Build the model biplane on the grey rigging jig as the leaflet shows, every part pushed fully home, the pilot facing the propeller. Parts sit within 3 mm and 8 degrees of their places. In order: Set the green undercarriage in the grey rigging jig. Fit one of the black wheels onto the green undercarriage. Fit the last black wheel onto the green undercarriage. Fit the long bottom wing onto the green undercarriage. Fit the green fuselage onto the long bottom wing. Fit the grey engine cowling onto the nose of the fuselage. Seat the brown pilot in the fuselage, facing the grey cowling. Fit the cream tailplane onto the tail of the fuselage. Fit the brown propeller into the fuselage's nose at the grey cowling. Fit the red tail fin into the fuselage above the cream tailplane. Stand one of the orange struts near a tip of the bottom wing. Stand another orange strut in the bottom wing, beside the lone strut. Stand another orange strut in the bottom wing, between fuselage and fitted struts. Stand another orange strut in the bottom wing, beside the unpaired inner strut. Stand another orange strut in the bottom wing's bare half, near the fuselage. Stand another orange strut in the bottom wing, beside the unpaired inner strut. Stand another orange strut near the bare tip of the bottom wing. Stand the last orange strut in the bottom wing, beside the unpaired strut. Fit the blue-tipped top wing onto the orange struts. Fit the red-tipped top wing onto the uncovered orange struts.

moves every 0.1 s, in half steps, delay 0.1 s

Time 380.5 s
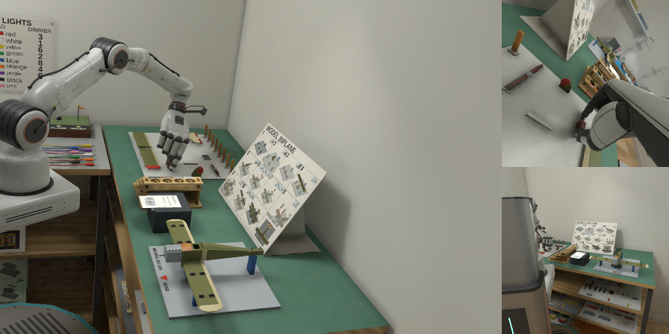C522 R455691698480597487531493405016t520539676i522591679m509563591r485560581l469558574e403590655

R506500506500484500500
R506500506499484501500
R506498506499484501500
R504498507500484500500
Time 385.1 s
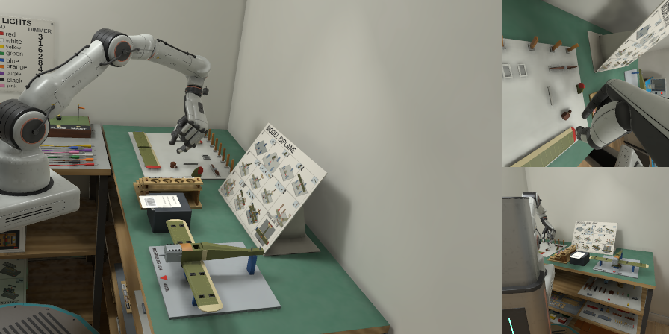C522 R458674702442580489568541439010t521543676i522588678m509562606r486557594l470555584e409583645

R504502496517486528500t501505499i501496499m500500497r500500498l500501498
R504504496518486527500t501506499i501495499m500499495r500500496l501500496
R504502496521486527500r500500496l501501496
R503502497524486527500t499497501i499504501m499500503r500500502l500500502
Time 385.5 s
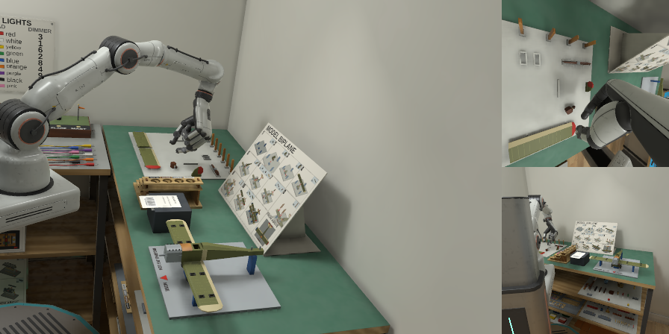C522 R458674702426567491563562453004t522548675i523583677m509562602r486557591l470555581e415588643

R503502497525486525500t499496501m499500503r500500503l500500503
R501504496527486521500t499497501m500500503r500500503
R501502496528488520500m500500501l500500501
R501500496530490518500r500500501l500500501
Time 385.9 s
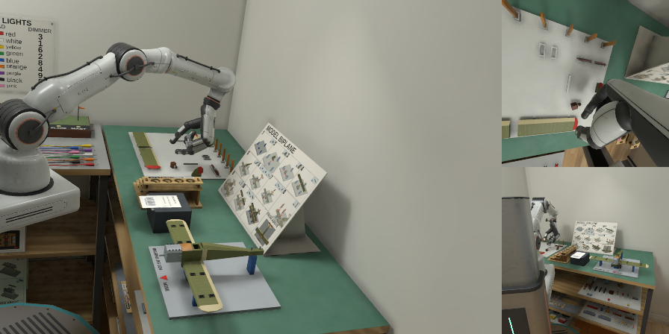C522 R458674702416554493554580474009t521545676i522587678m509562605r486557593l470556584e420590640

R503500497533490516500
R501500496534490514500
R501500496533492513500
R500502497534494511500
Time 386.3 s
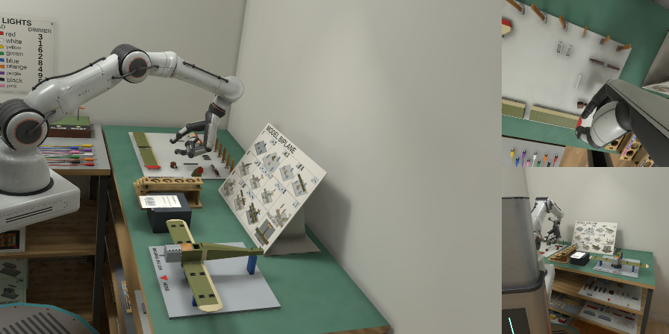C522 R458674701410544497544590499009t521544677i522588678m509562605r486557594l470556585e424589635

R499502496535494510500
R500500494535496507500
R499498496535496504500
R499498496537498500500
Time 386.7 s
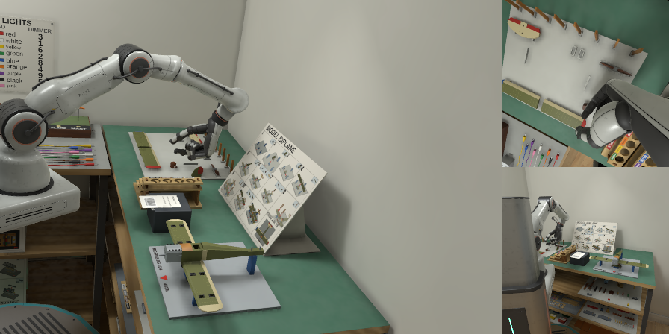C522 R458674701407537502536590525009t521544677i522588678m509562605r486557594l470556585e426587630

R499498496537500497500
R499498493537502494500i500501500m499500500
R497498494535504490500
R497498494534506489500
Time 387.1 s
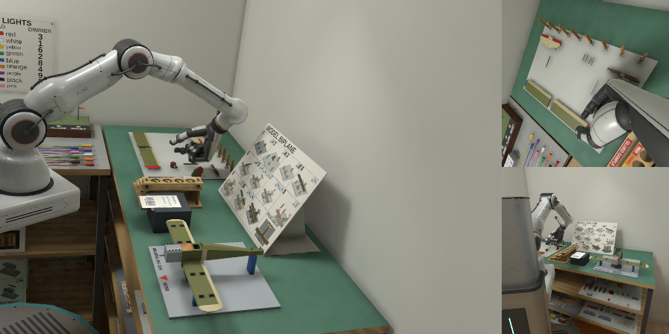C522 R458674701408537511538578549009t521544677i522588678m508562605r486557594l470556585e425581624

R494496494534506486500
R496496493533508482500i501500500
R494496492531510480500
R494498492527512479500m499500500
